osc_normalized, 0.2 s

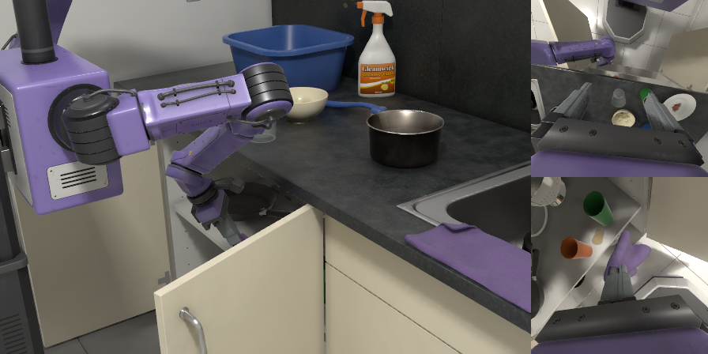R 394 -97 210, 45 -11 -89, -58 -79 -19, 3. L 359 -3 752, 0 0 -100, 0 100 0, 94. Camera -259 -1333 941, 48 79 -39, 85 -53 -4

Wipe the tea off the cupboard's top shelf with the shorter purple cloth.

[0.082, 0.017, -0.172, -0.077, -0.124, 0.183, 1.00, 0.000, 0.000, 0.000, 0.000, 0.000, 0.000, -1.00]
